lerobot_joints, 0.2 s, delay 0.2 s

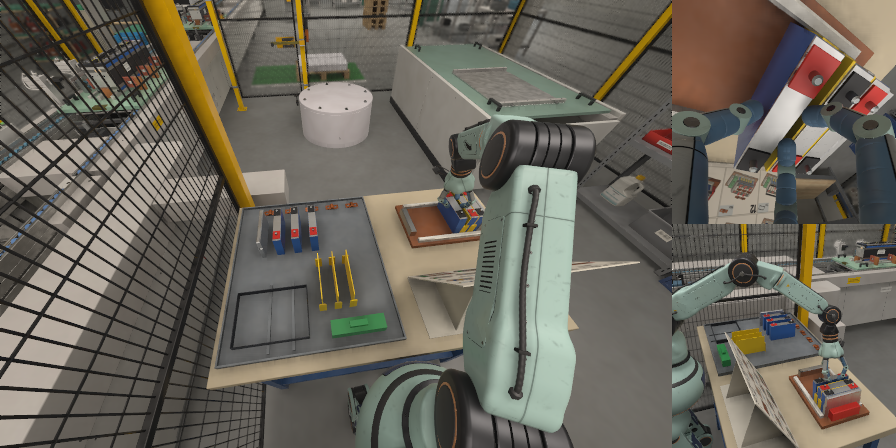R joints 23 47 72 -19 52 78, 568 -321 115, 0 -30 -95, 0 -95 30, 36, tips 0 -29 146, 20 15 144, -19 14 144. Torso joints 319. Base. Camera 44 200 705, 63 -9 -77, -14 -99 0
{"j1.pos": 23.3, "j2.pos": 47.4, "j3.pos": 71.8, "j4.pos": -18.6, "j5.pos": 51.6, "j6.pos": 77.6, "grip.pos": 26, "thumb_x.pos": 0.0, "thumb_y.pos": -29.0, "thumb_z.pos": 146.2, "index_x.pos": 20.2, "index_y.pos": 15.0, "index_z.pos": 144.3, "middle_x.pos": -19.4, "middle_y.pos": 14.5, "middle_z.pos": 144.4, "t1.pos": 318.5, "forward.pos": 0.0, "left.pos": 0.0, "turn_left.pos": 0.0}

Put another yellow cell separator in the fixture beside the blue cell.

{"j1.pos": 23.6, "j2.pos": 46.0, "j3.pos": 70.8, "j4.pos": -17.7, "j5.pos": 53.8, "j6.pos": 76.2, "grip.pos": 26, "thumb_x.pos": 0.0, "thumb_y.pos": -28.4, "thumb_z.pos": 146.2, "index_x.pos": 20.5, "index_y.pos": 15.1, "index_z.pos": 144.3, "middle_x.pos": -20.6, "middle_y.pos": 14.7, "middle_z.pos": 144.5, "t1.pos": 318.5, "forward.pos": -0.1, "left.pos": 0.0, "turn_left.pos": 0.0}
